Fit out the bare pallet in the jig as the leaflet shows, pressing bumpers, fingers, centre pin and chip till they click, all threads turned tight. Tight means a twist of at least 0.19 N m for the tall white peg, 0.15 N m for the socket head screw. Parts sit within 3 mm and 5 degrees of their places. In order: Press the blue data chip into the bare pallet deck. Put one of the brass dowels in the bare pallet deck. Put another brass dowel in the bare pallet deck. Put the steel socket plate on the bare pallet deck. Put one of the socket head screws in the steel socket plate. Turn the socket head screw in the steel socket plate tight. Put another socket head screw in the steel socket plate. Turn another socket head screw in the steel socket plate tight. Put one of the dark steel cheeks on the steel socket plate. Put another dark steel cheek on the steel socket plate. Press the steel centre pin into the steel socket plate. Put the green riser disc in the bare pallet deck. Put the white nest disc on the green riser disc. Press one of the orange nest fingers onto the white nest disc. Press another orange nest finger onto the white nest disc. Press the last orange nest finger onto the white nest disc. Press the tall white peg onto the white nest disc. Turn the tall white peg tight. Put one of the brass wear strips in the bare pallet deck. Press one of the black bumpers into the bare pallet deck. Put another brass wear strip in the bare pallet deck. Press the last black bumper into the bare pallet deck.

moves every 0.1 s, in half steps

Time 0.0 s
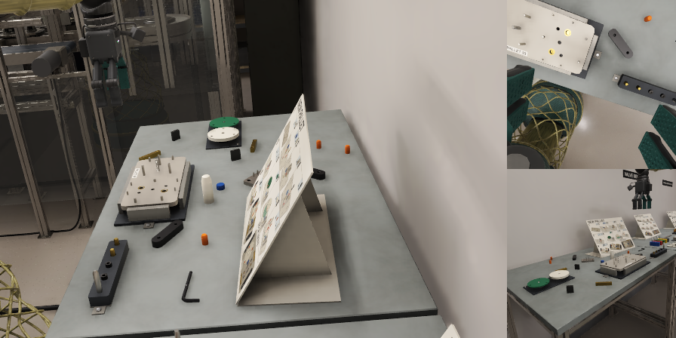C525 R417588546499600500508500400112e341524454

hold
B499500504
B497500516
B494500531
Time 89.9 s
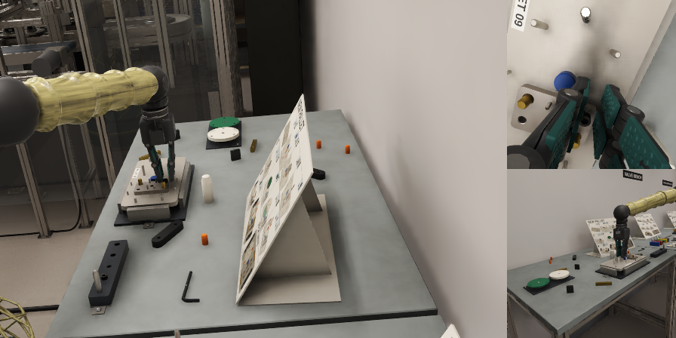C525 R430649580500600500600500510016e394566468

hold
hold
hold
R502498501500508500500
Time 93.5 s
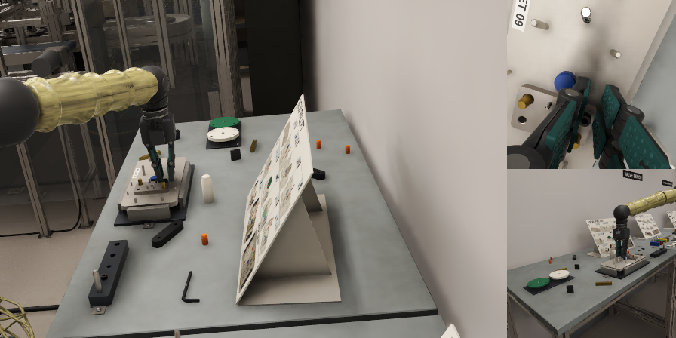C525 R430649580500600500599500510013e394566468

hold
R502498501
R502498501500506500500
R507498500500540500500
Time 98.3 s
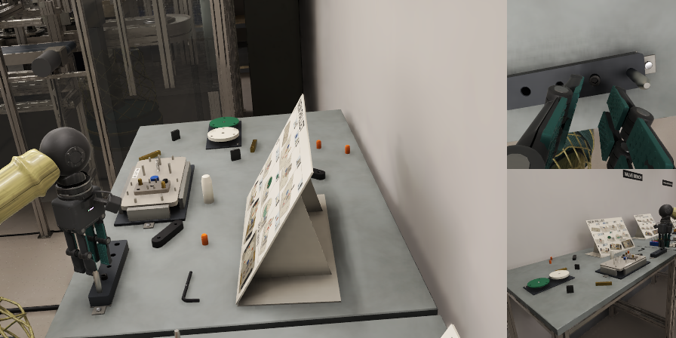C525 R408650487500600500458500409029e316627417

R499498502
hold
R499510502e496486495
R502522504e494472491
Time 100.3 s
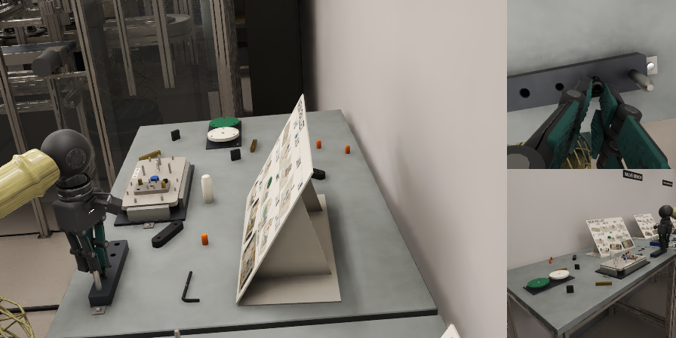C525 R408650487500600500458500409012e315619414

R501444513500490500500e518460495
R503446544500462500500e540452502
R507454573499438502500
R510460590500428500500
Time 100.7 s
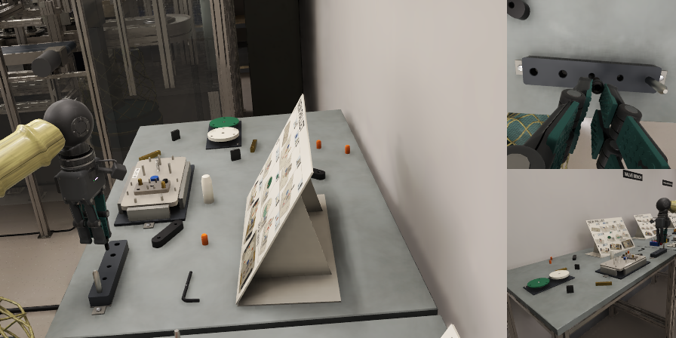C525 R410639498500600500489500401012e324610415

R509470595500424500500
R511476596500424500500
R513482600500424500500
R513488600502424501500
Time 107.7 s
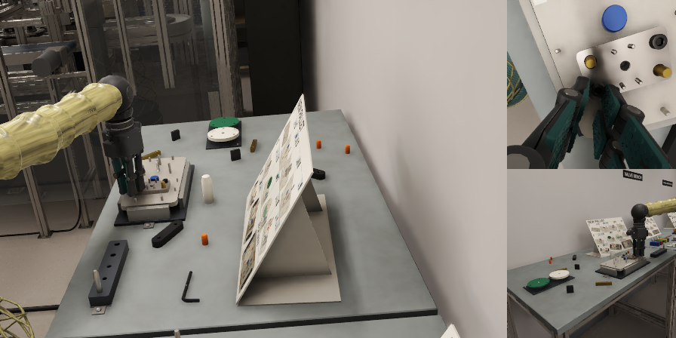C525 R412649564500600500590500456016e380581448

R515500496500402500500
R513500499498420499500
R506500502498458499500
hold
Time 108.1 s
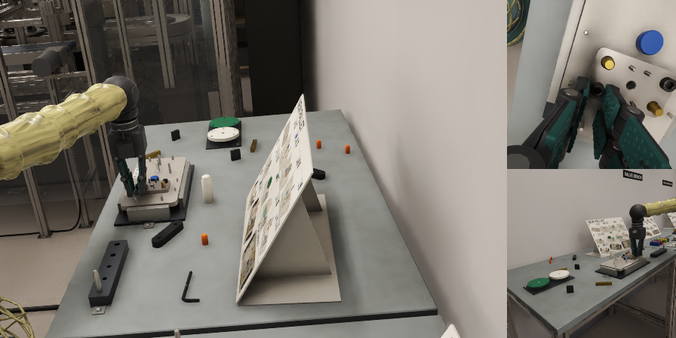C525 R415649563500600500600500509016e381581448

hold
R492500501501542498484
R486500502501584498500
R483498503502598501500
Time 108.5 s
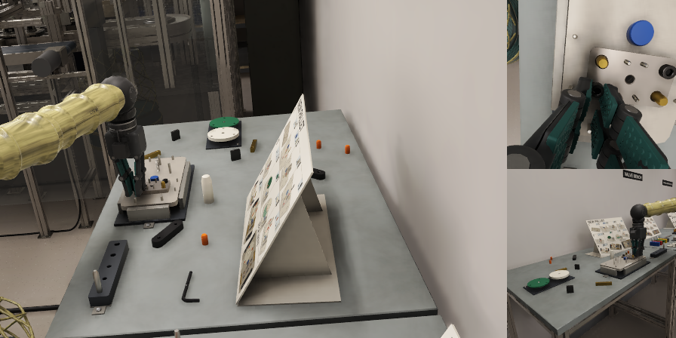C525 R414649564501600500598499480012e381581448

R484498506502600501500
R484498509502600501500e502504501
R486498512502598501500e505500506
R488498514500598503500e509498509
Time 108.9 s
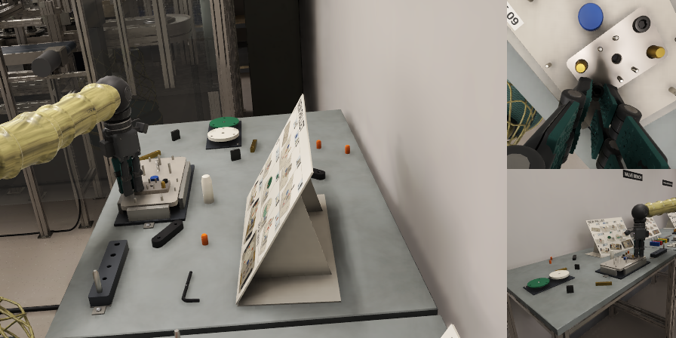C525 R411649565501600500558500418012e381581449

R490498515500600503500
R492498514502600501500
R495498511502580501500
R495498504502540501500
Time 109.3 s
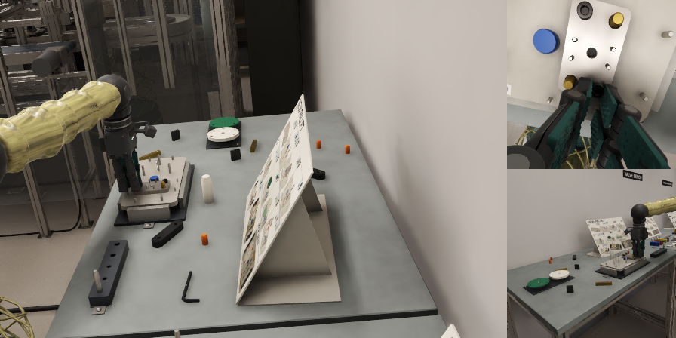C525 R410649568500600500492500400012e383579451

R496498499500512500500
R496498499
hold
R496498499500500500510
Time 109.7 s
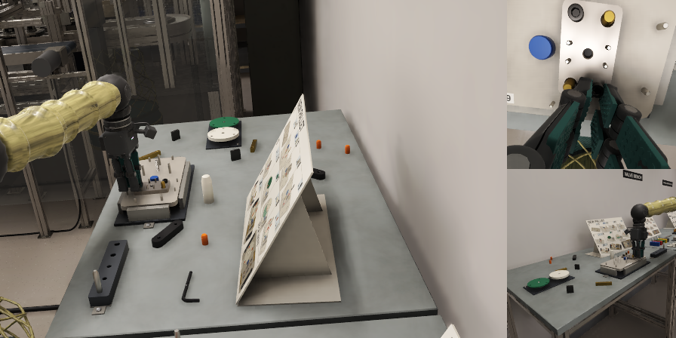C525 R410649569501600500487500401012e383579451

R496498499500498500504
hold
hold
hold
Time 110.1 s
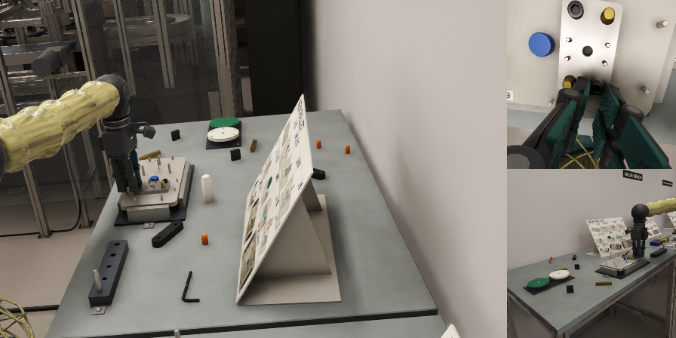C525 R410649568501600500487500401016e383579451

hold
hold
hold
R501498496500460500500
R502498487500418500500e489512488
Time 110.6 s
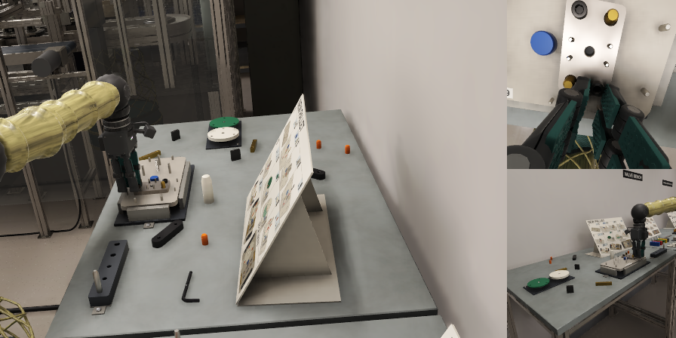C525 R410649568500600500499500400016e383579451

R504500483500402500500
R506502485498402499500
R508498489498400499500
R509498491498400499500
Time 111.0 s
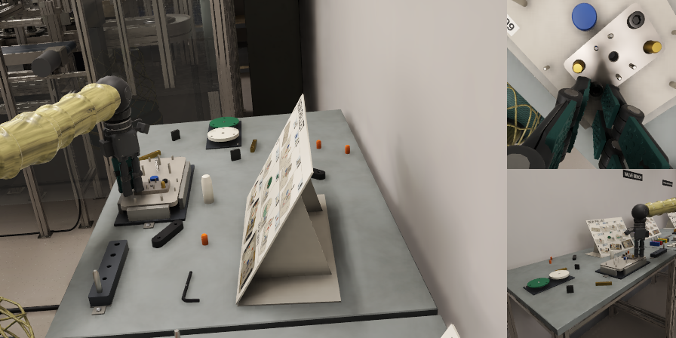C525 R411649565500600500567500426016e381581448

R510498492498400499500
R512500494498400499500e498506496
R515500496500402500500e500508500
R514500498500420500500
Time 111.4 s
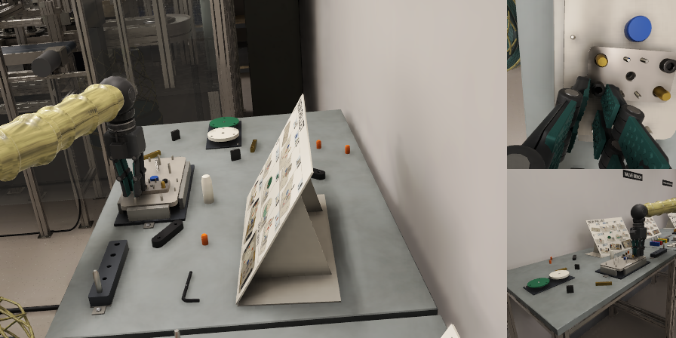C525 R414649563500600500600500491016e380582448

R507498500500458500500
hold
hold
hold
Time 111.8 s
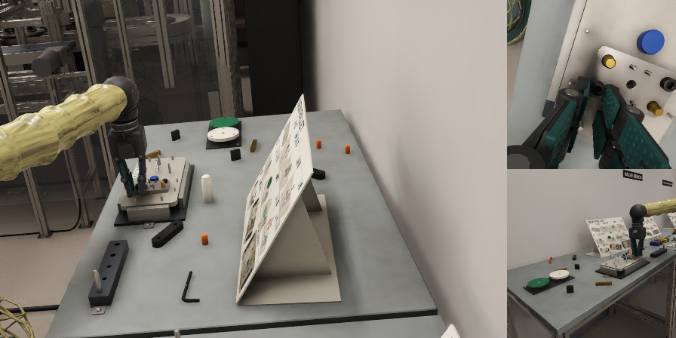C525 R415649563499600500600501510016e380582448

R492498501500542500484
R486498502500584500500
R484498506500598500500
R484498509500598500500
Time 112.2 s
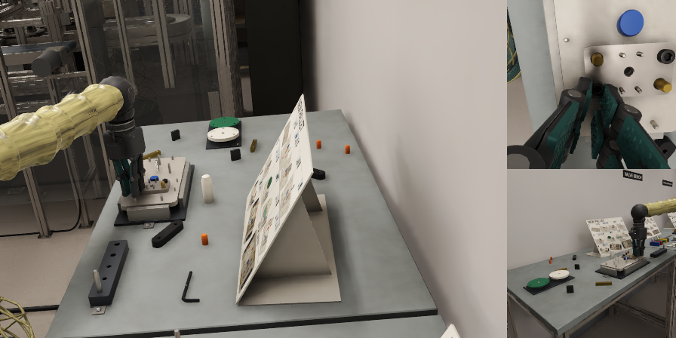C525 R413649563500600500592500462012e380581448

R486498510500600500500e503500502
R488498514502600501500e508502510
R490498515502598501500e509500511
R494498515502598501500
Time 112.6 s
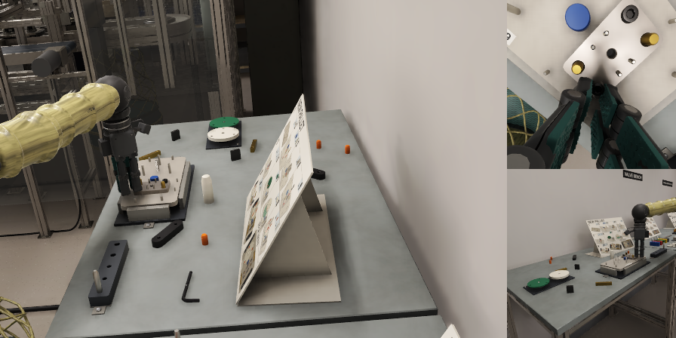C525 R410649566500600500542500409012e382581449

R496498517502600501500
R498498513502582501500
R498498506500542500500
hold
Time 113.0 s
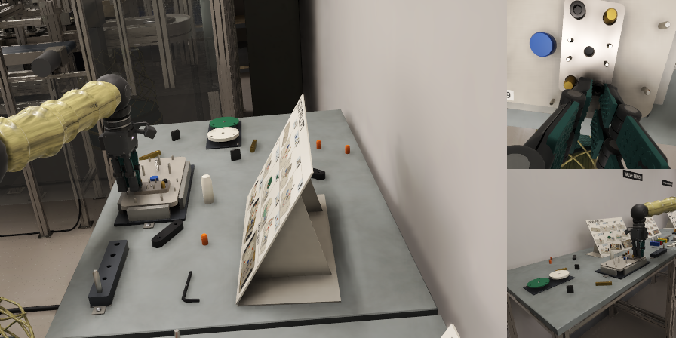C525 R410649569500600500488500401012e384579451

hold
R499498492500458500510
R501498484500416500504e487514484
R503498482501402498500
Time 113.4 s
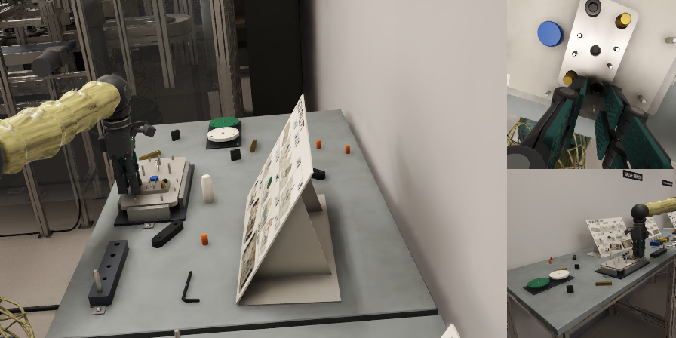C525 R410649567500600500517500401022e382580450

R505500486498400499500
R507500490498400499500
R510498492498400499500
R511500491498402499500
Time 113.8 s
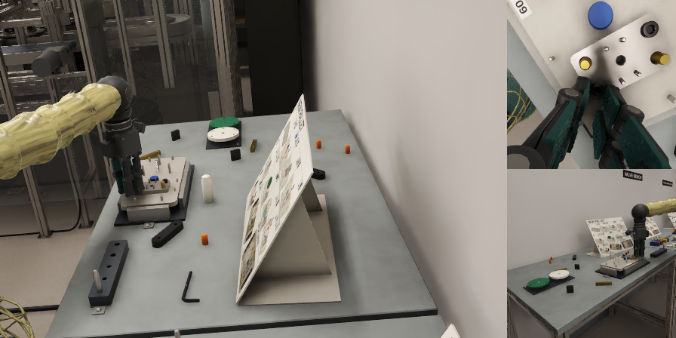C525 R412649564500600500580500440016e380581448

R513500492500402500500
R515500496500400500500e498506496
R514498498498418499500e502504501
R507500500498458499500e501504498
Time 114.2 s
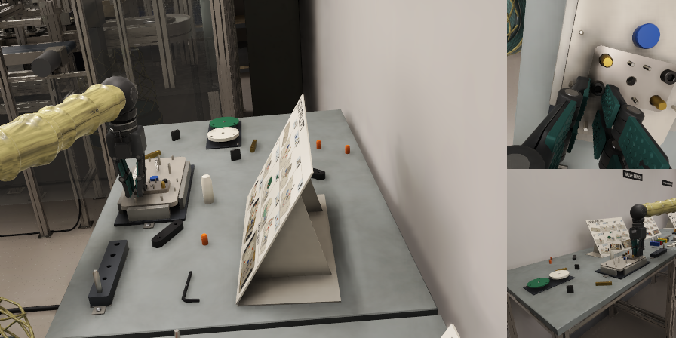C525 R415649563500600500600500505016e380582448

hold
hold
hold
R492498501500542500484
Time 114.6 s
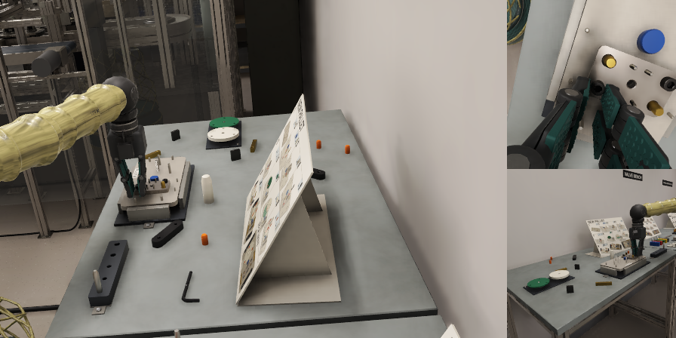C525 R415649563500600500600500510016e380582448

R486498502500584500500
R484498506500598500500
R484498509502600501500
R485498511502600501500
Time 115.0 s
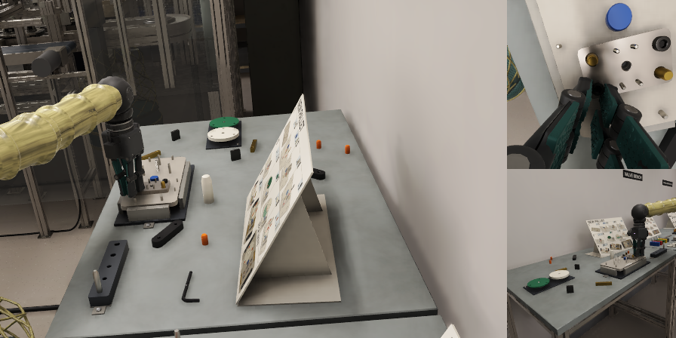C525 R412649564500600500584500445012e380581448

R488498514502598501500e508500510
R490498515502598501500e507500507
R494498515502600501500e509500509
R496498517502600501500
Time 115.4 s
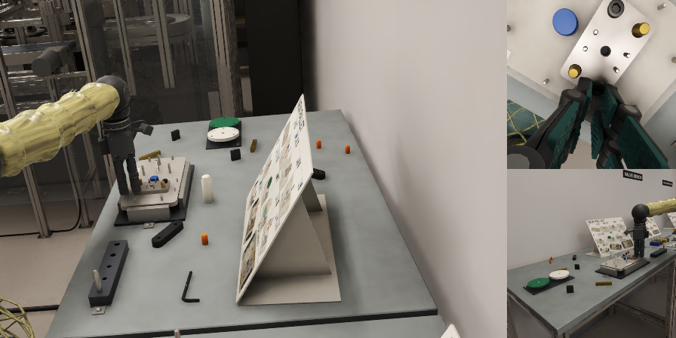C525 R410649567500600500524500403012e382581450

R498498513502580501500
R498498506503542500500
R500498500501512498500
hold
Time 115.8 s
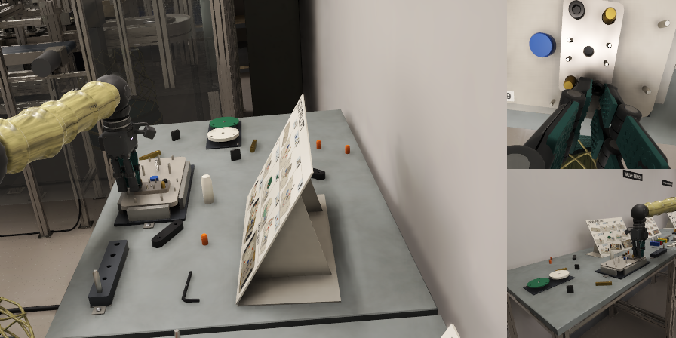C525 R409649569500600500487500401012e383580451

hold
R500498490500458500510
R501498484498416499504
R504498483498402499500
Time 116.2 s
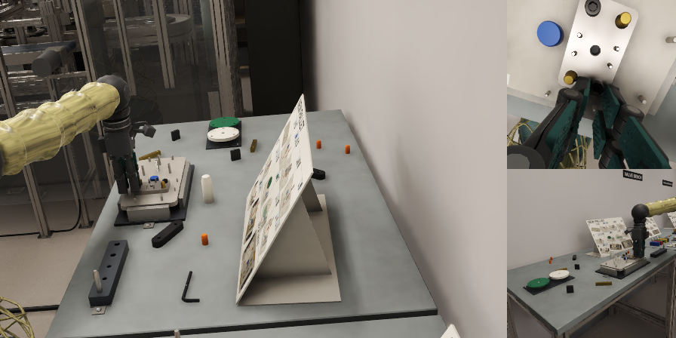C525 R410649567500600501517501401016e382580450

R505498486498400499500
R507498490498400499500e492510490
R509498491498400499500
R511500491498400499500
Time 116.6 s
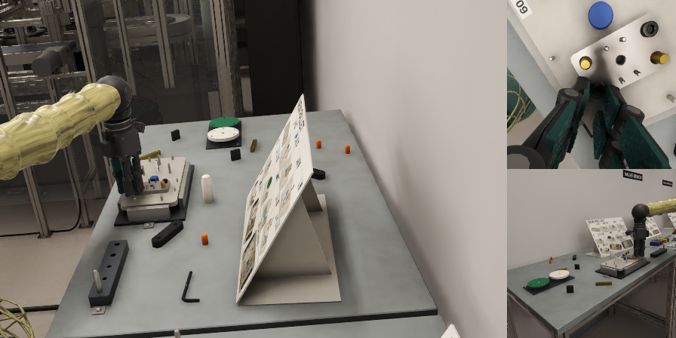C525 R411649564500600500580500440016e380581448

R515500493500402500500
R515500496500402500500
R514500498498420499500
R507498500498458499500
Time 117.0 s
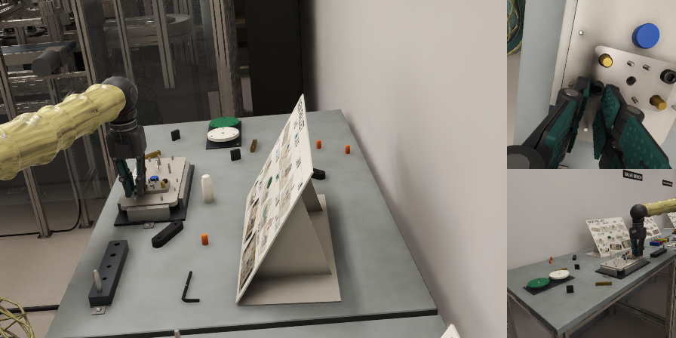C525 R415649563500600500600500504016e380581448

hold
hold
hold
R492500501500542500484e500508500
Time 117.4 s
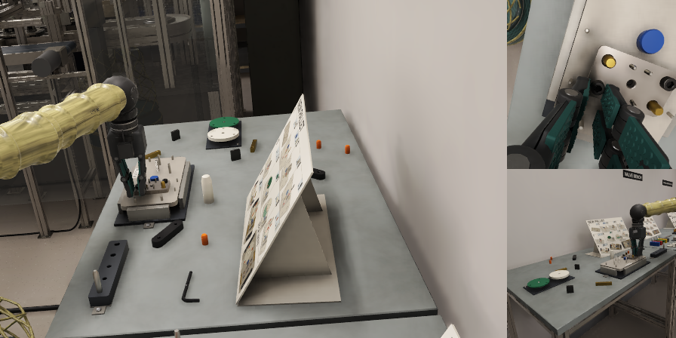C525 R415649563500600500600500509016e380581448

R486500502500582500500
R482500505500598500500
R483500507502600501500
R486500510502600501500
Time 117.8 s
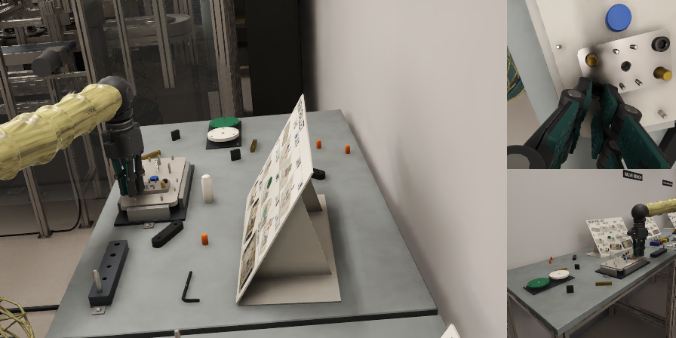C525 R412649564500600500584500445012e380581448

R486498512502600501500
R490498515502598501500e507498507
R492498514502598501500e509504509
R496498517502600501500
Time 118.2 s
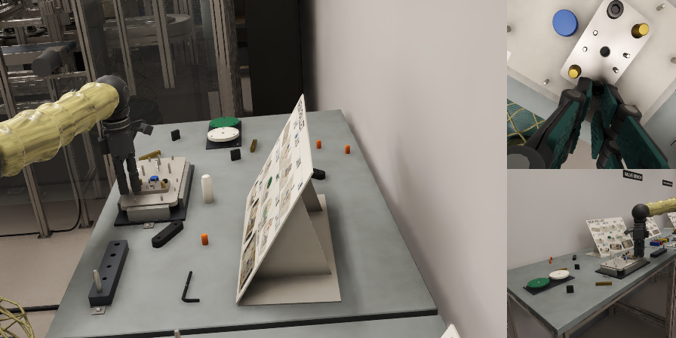C525 R410649566501600500533500406012e382581450

R496498512502582501500
R498498506502542501500
hold
hold
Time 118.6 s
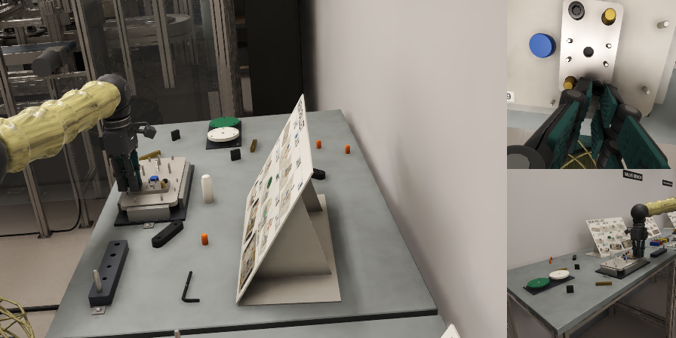C525 R410649569500600500487500401012e383580451

R499498492500458500510
R499498484500416500504
R503498482500402500500
R506500487498402499500
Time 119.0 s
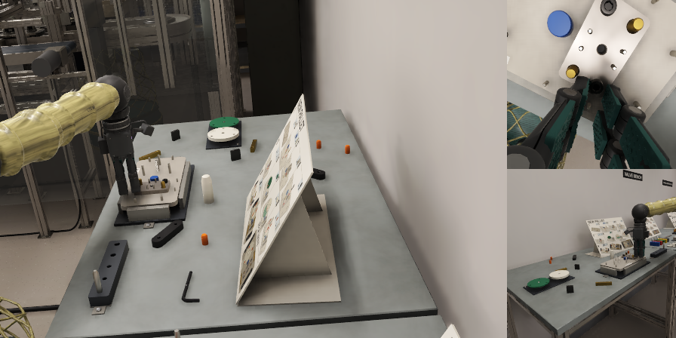C525 R410649566500600501535501406016e381580449

R509500491498400499500e494508491
R509498491498400499500e494510491
R511498491500402500500e494506491
R513500492500402500500e497502498
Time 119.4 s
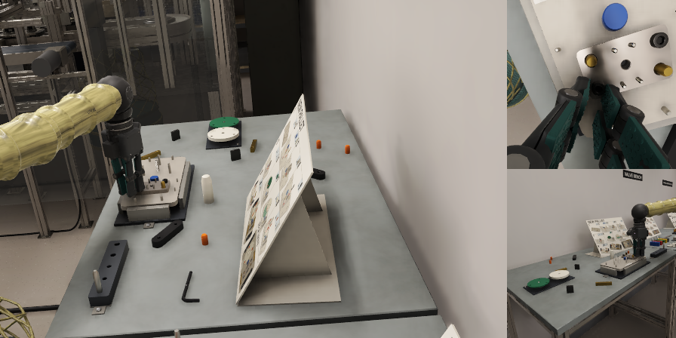C525 R412649564500600500590500455016e380582448

R515500496498402499500e500504497
R513498499500420497500e502502504
R507500500500458500500
R500500500
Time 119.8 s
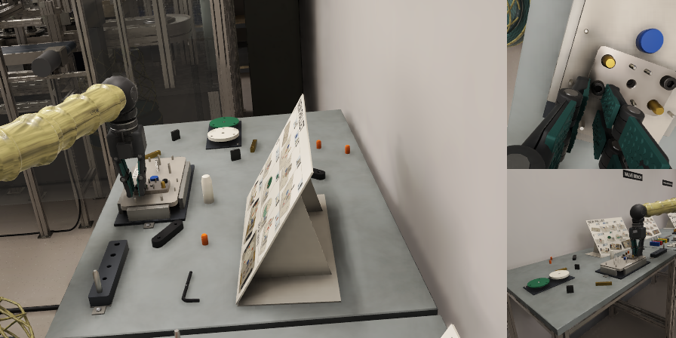C525 R415649563500600500600500509016e380582448

hold
hold
R493498503500542500484
R486500502500584500500
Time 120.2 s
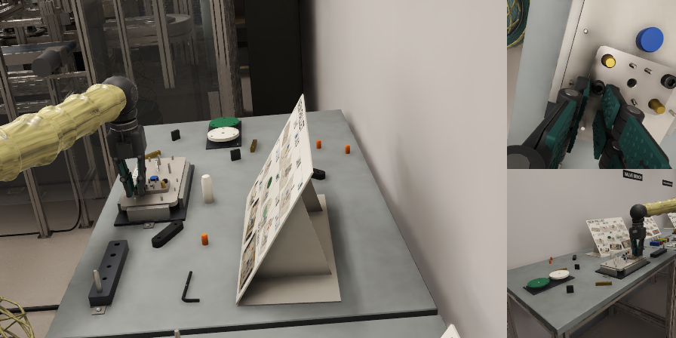C525 R414649563499600500600501498013e380582448

R484500506500598500500
R484498509500598500500
R486498510500600500500
R488498514502600501500e505502503
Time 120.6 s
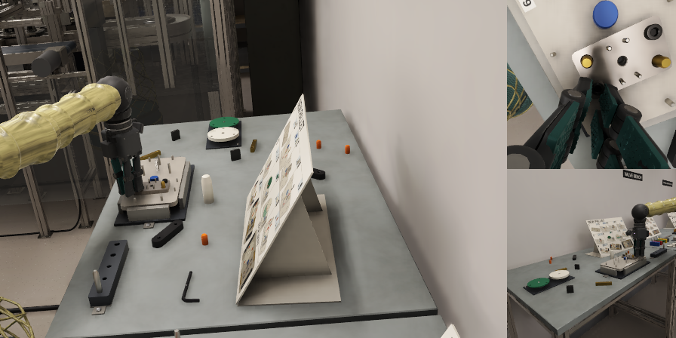C525 R411649564500600500572500430012e381581448

R490498515502598501500
R494498515502598501500
R496498517502600501500
R498498513503582500500
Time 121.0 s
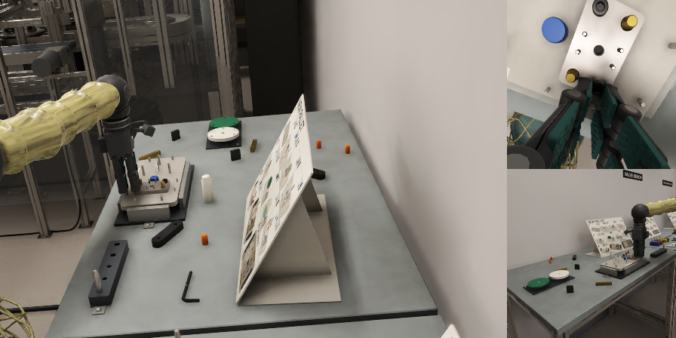C525 R409649568500600500506500400012e383579451

R498498506501542498500
hold
hold
R500498490500458500510e493512493
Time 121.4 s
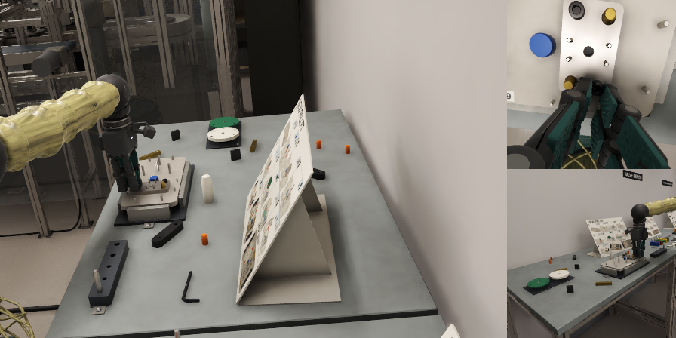C525 R409649569501600500487500401012e383579451

R501498484500418500504
R503498482500402500500
R505498489498400499500
R507500490498400499500
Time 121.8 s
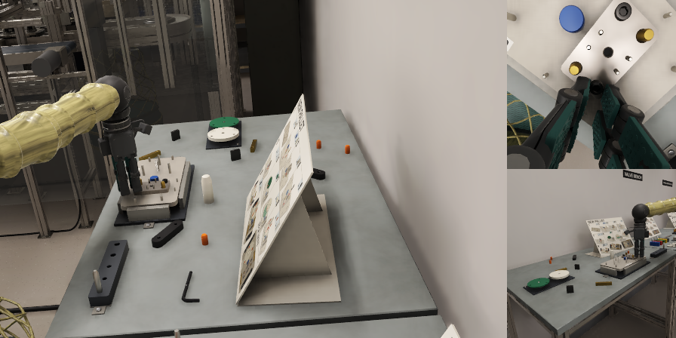C525 R410649565500600501552500415016e381581448

R510500490498400499500
R511500488498400499500e495510494
R513498492498400499500
R515500496500402500500
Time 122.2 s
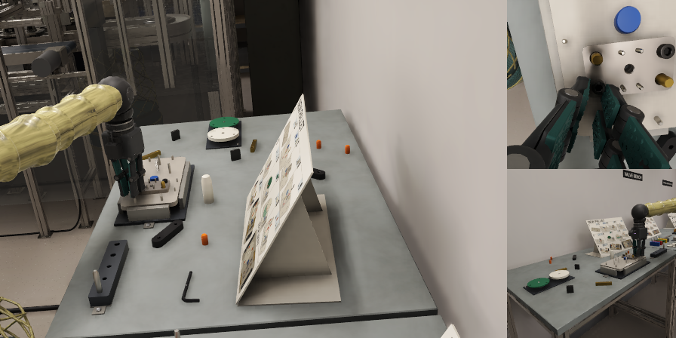C525 R413649563500600500596500473016e380582447

R514498500500420500500
R506498502498458499500
hold
R497500500500500500500
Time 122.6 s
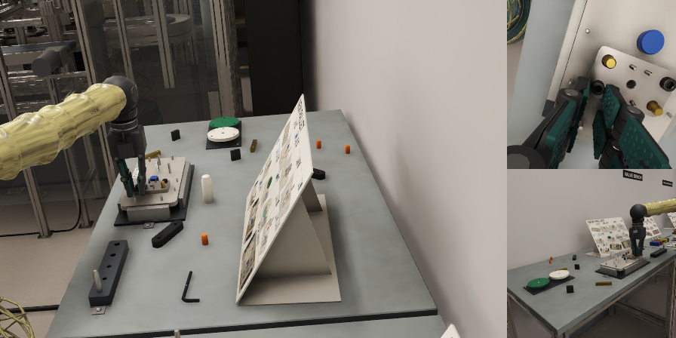C525 R415649563500600500600500510016e380581448

hold
R497500500500520500484
R490500503500558500500
R485498504500588500500
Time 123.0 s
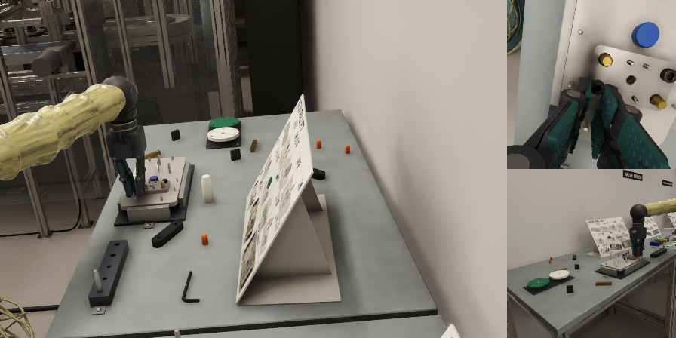C525 R414649563500600500600500490012e380581448

R483498507500598500500e502504501
R486498510502600501500
R486498512502600501500
R490498515502598501500
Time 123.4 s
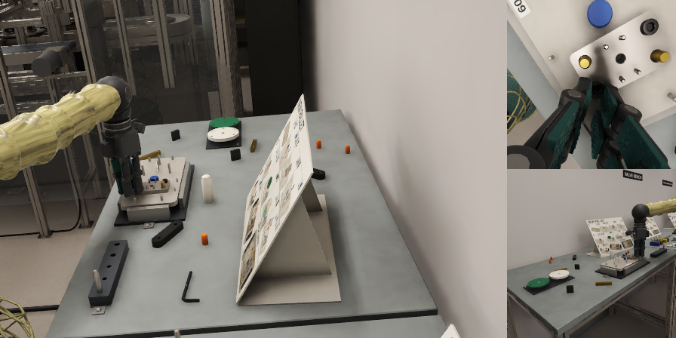C525 R411649565500600500566500425012e381581448

R491498516502598501500
R496498517502600501500e511500512
R499498516502598501500
R500498510501566498500
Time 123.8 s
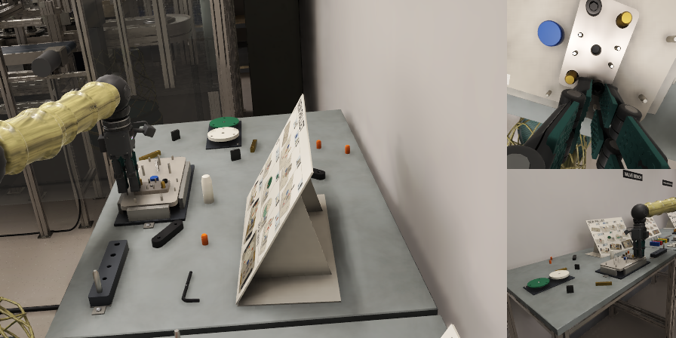C525 R409649568500600500499500400012e383580451

R500498503501526498500
hold
hold
R501498491500458500510
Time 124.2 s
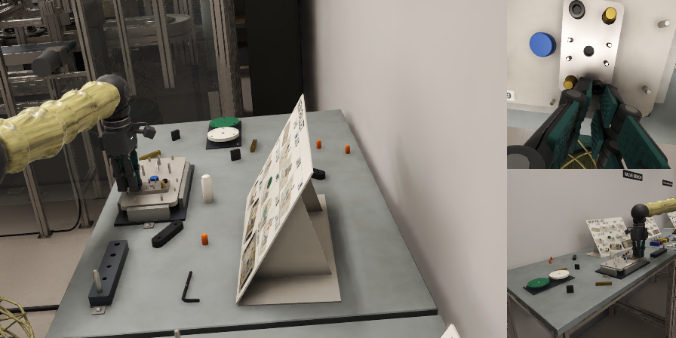C525 R409649569500600500487500401012e383580451

R501498484498418499504
R504498483498402499500
R505500486498400499500
R507500490500400500500e493512493
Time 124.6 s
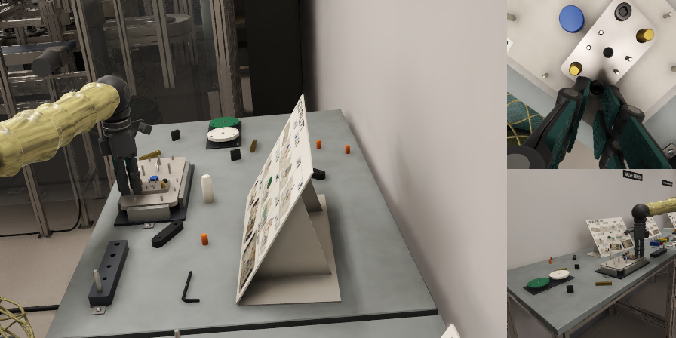C525 R410649565500600500552500415016e381580449

R509498491500400500500
R511500491498400499500
R515500493498402499500
R515498496498402499500
